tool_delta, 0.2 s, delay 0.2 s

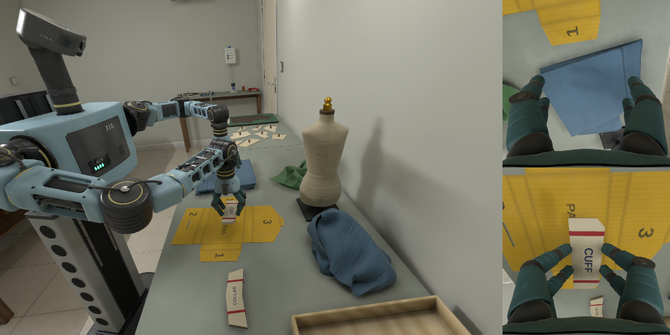R -103 484 644, 0 100 -1, 100 0 -3, 39, tips 19 -27 131, 19 28 131, -19 28 131, -19 -27 131. L -145 433 905, 0 100 0, -99 0 17, 112, tips 19 66 131, 19 -66 131, -19 -66 131, -19 66 131. Base. Camera 564, -3 45 89, 100 6 0

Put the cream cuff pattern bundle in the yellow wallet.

R521499518499501498485t500507498i500488497m500488497r500512497 L500500500500500500500 B500500500
